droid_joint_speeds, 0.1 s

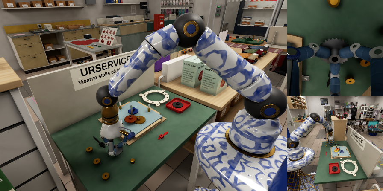R joints -28 45 20 92 -19 47 -20, 438 347 31, 0 1 -100, 25 97 1, 18, tips 0 -18 132, 15 8 133, -14 8 132. Torso joints 524. Base. Camera 11 580 549, 63 -60 -49, -70 -72 -2

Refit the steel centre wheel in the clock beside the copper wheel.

[0.00, 0.00, 0.00, 0.00, 0.00, 0.00, 0.00, 0.89, 0.000, 0.000, 0.000, 0.013, 0.014, 0.002, -0.032, 0.023, 0.001, 0.000, 0.000, 0.000, 0.00]
